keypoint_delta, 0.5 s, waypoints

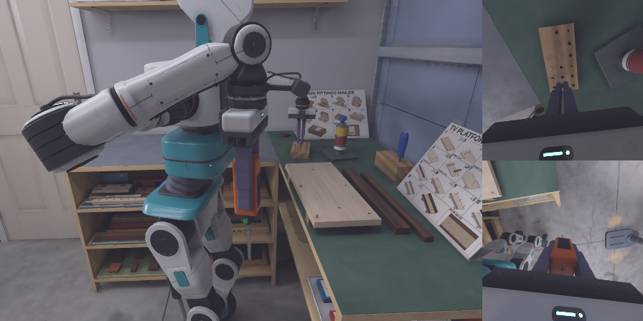R 8 260 487, 0 100 0, -26 0 -96, 42. L 289 459 1438, 0 100 0, 97 0 -23, 6. Base. Camera 542, -1 36 93, 100 2 0

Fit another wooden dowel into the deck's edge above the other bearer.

R500499500497500491503500510 L441474337494499499506499496 B500500500
